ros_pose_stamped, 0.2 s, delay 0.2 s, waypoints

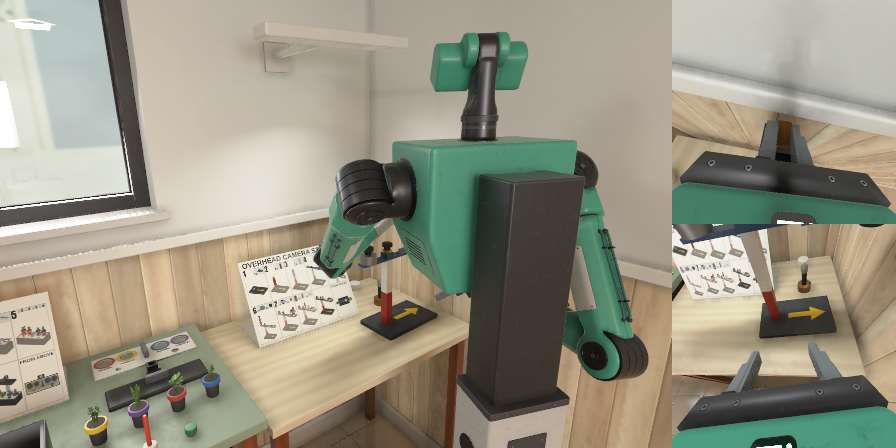R 358 -117 196, 66 39 -64, 51 -86 0, 69. L 632 -198 331, 32 -69 -64, -91 -42 0, 18. Base. Camera -729 503 766, 94 -22 -26, -24 -97 -3
right_pose: {position: {x: 0.3582, y: -0.1167, z: 0.1961}, orientation: {x: -0.875, y: -0.236, z: -0.408, w: 0.113}}
right_gripper: {position: 0.0692}
left_pose: {position: {x: 0.6318, y: -0.1976, z: 0.3307}, orientation: {x: 0.763, y: -0.490, z: 0.356, w: 0.226}}
left_gripper: {position: 0.0177}
base: {forward: 0.0000, left: 0.0000, turn_left: 0.000}

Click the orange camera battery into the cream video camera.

right_pose: {position: {x: 0.3584, y: -0.1162, z: 0.1959}, orientation: {x: -0.872, y: -0.238, z: -0.412, w: 0.116}}
left_pose: {position: {x: 0.6318, y: -0.1979, z: 0.3298}, orientation: {x: 0.763, y: -0.494, z: 0.352, w: 0.223}}
left_gripper: {position: 0.0277}
base: {forward: -0.0001, left: 0.0000, turn_left: 0.001}
